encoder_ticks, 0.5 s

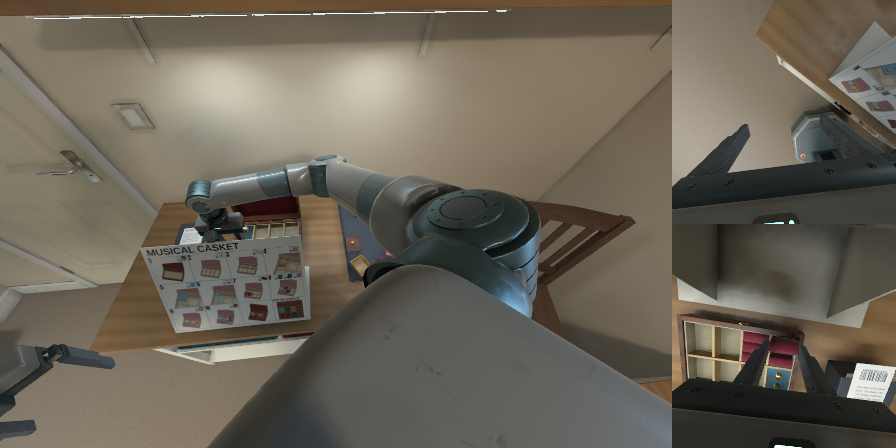R joints 60 27 -74 84 -117 88 97, 644 -154 86, 0 -1 -100, 69 72 -1, 52. L joints 115 -24 147 115 85 40 102, 530 289 189, 0 0 -100, 0 -100 0, 128. Torso joints 852. Base. Head -50 52. Camera 106 -57 770, 39 -47 -79, -77 -64 0
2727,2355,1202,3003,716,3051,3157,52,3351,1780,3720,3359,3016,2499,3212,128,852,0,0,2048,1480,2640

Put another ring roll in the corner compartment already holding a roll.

2724,2354,1204,2999,715,3046,3161,40,3351,1780,3720,3358,3015,2500,3213,128,852,0,0,2048,1480,2640
